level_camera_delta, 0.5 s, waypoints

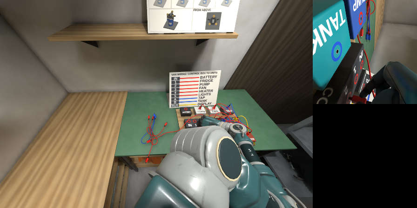R 322 634 398, 3 59 81, -100 -3 5, 0, tips 15 36 124, 16 57 125, 7 45 63, -10 43 55, -22 42 51. Base. Head -54 49. Camera 1521, 0 76 65, 100 0 0

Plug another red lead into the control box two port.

R502507500499500504501t503526489i505475488m500500500r500500500l501500501 B500500500
